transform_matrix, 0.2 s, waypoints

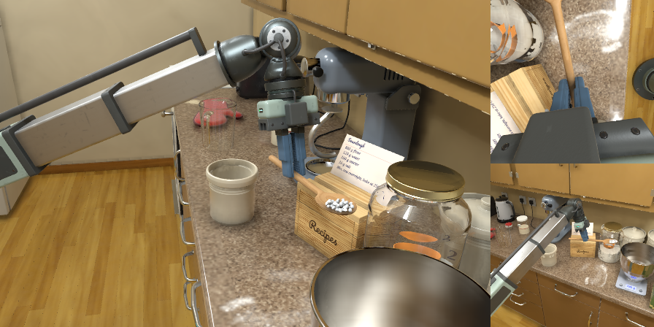R 829 -258 226, 7 -30 -95, -99 -13 -3, 10. Camera 608 -926 552, 18 89 -41, 98 -19 1
matrix: 0.113 -0.991 0.068 0.829 -0.945 -0.129 -0.301 -0.258 0.307 -0.030 -0.951 0.226; gripper: 0.010

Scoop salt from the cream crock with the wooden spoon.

matrix: 0.112 -0.991 0.072 0.838 -0.948 -0.128 -0.290 -0.309 0.297 -0.036 -0.954 0.229; gripper: 0.000
